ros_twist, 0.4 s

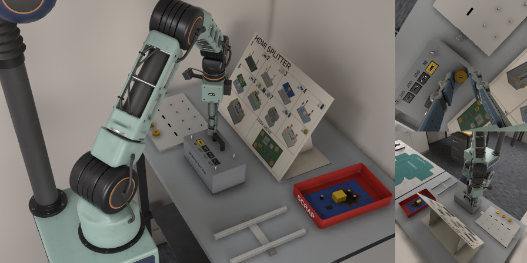R 457 315 960, 0 1 -100, 57 82 1, 31. Base. Camera -137 -770 1970, 34 69 -64, 89 -45 0

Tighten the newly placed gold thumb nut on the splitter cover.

twist: {linear: {x: 0.000, y: 0.000, z: 0.000}, angular: {x: -0.01, y: -0.02, z: 2.24}}
gripper: {position: 0.031}
cmd_vel: {linear: {x: 0.000, y: 0.000}, angular: {z: 0.000}}
